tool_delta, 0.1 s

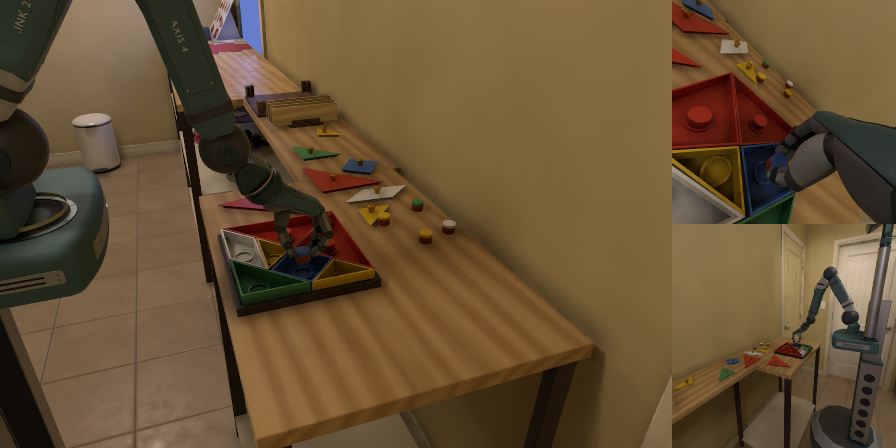R -64 466 758, 0 100 0, 95 0 31, 21, tips 16 29 125, 21 65 126, 4 66 125. Base. Camera 532, 0 48 88, 100 1 0

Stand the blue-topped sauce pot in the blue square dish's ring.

R499499506500500500485t501507498i500494499m500499500 B500500500
